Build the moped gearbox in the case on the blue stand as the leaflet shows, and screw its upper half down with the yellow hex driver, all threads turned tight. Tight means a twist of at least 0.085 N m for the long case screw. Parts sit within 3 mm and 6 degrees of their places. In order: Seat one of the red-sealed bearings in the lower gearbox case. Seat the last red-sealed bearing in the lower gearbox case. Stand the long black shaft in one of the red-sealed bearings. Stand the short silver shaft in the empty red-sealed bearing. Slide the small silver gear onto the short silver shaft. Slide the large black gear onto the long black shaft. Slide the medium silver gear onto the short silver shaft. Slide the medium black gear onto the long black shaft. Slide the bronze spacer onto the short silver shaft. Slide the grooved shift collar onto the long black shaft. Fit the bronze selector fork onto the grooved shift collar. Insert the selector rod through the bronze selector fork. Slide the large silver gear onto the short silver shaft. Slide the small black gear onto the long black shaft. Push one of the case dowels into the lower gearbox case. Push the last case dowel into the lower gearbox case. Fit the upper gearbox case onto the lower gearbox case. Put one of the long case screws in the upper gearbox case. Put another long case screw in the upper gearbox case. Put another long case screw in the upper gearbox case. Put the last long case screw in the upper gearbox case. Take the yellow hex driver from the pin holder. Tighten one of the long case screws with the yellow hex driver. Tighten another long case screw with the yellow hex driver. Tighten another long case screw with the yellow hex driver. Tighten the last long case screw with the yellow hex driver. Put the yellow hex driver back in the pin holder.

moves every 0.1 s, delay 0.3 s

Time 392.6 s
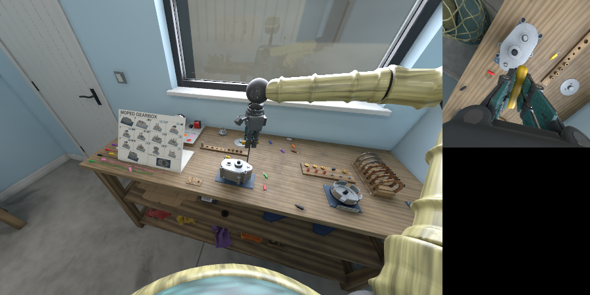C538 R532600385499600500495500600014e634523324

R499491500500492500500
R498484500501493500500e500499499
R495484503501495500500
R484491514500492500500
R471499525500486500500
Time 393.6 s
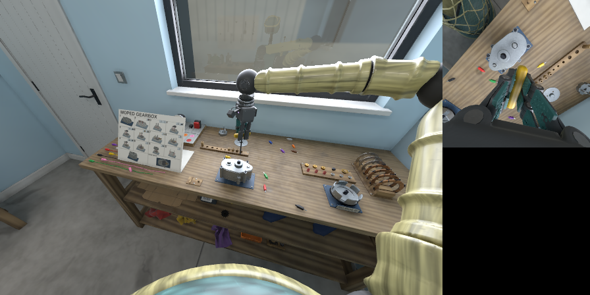C538 R519595396500600500466500594014e619522336

R460507535501480500500e457510526
R461507535501480501500e458512524
R462506535501480501500e457513522
R463507535501480500500e456514520
R462507535501480500500e454515519
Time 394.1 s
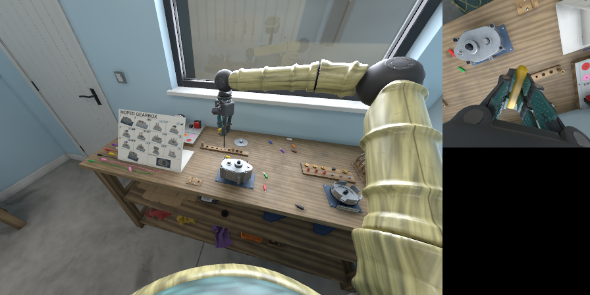C538 R497599418499600499431500572014e596527351

R462507535502480500500e453516517
R463507534502480500500e451518516
R467509530501482500500e455518512
R472513525501485500500e461518510
R483518516501491500500
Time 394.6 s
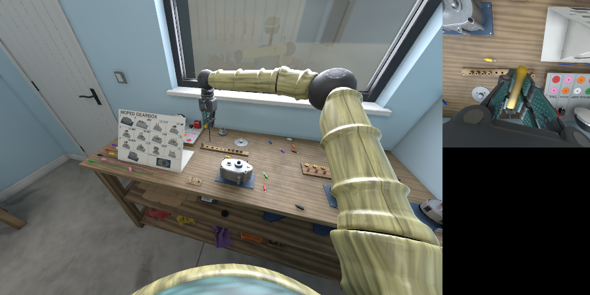C538 R479602435499600500411500545014e570536361

R493518507
R499511502501499500500
hold
hold
R501501500
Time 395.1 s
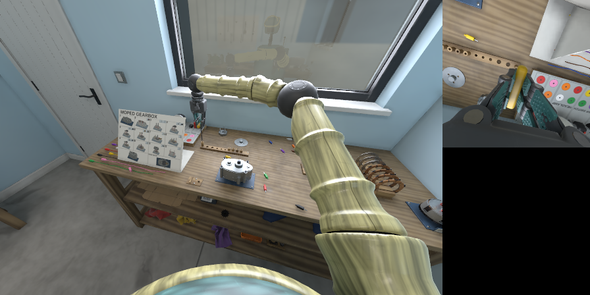C538 R469610444500600500404500527014e558543364

R501503501
R501504501
R500504500501500500500
R500503499
hold
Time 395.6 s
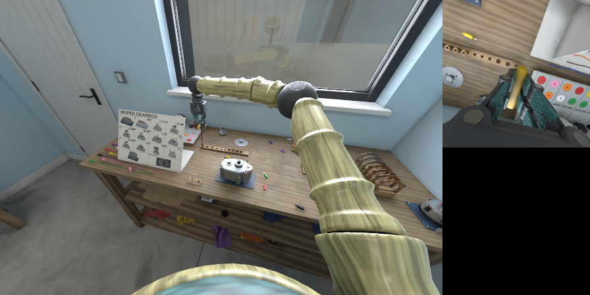C538 R469611445500600500404500527014e558543364

hold
hold
R499506500
R499512500
R500516500e501511503
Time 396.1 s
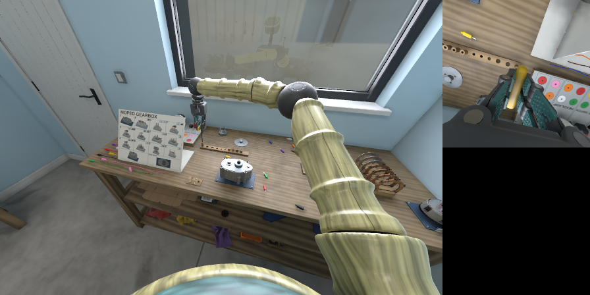C538 R469613444500600501404499527014e559543364

R500517500
R500517500
R500512500
R500507499500500500500
hold
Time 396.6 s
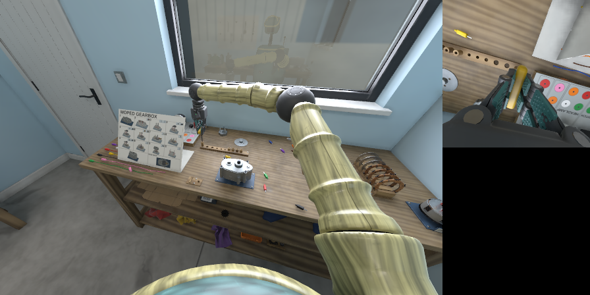C538 R469621445500600501404499527014e559548365

hold
hold
R499499500500500500525
hold
hold
hold
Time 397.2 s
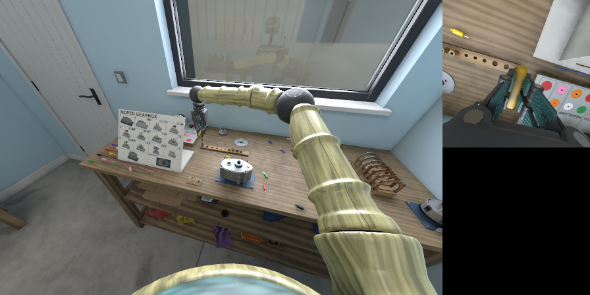C538 R469622444500600501404499527014e559548366

R500499500
R500490500
R500478499
R500464499e500484496
R499455499e499484496
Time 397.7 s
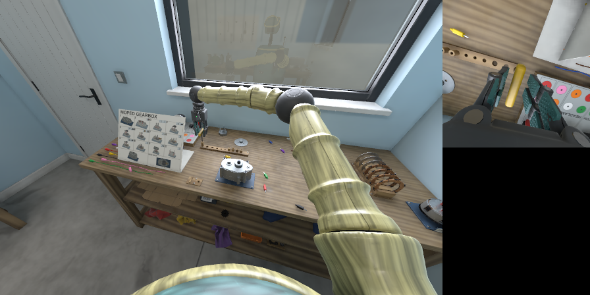C538 R469621444500600501404499527039e559547365

R500452500e497481495
R500453500e495479494
R499460499e496482494
R499471499e496488496
R500485500
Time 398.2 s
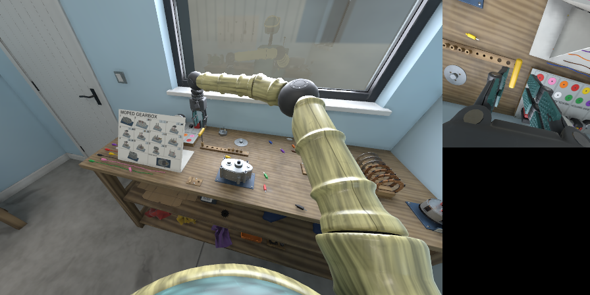C538 R469598444499600501404499527039e558538363

hold
hold
hold
hold
hold
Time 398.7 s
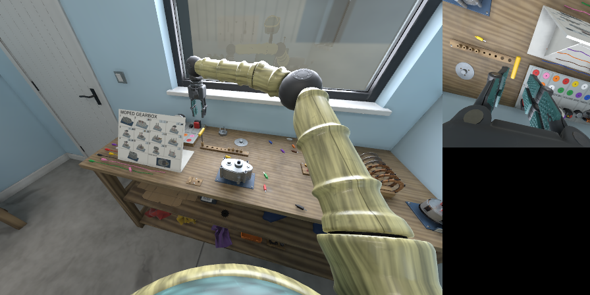C538 R469590444499600501404499527039e557534362

hold
hold
hold
hold
hold
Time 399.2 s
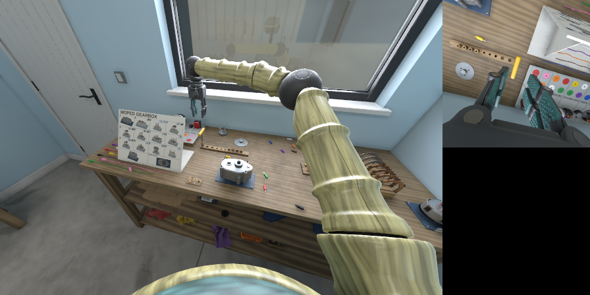C538 R469590444499600501404499527039e557534362

hold
hold
hold
hold
hold
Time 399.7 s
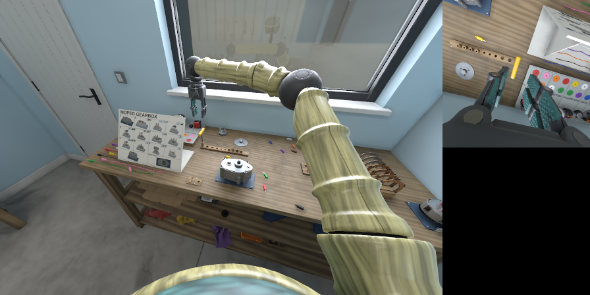C538 R469590444499600501404499527039e557534362

done
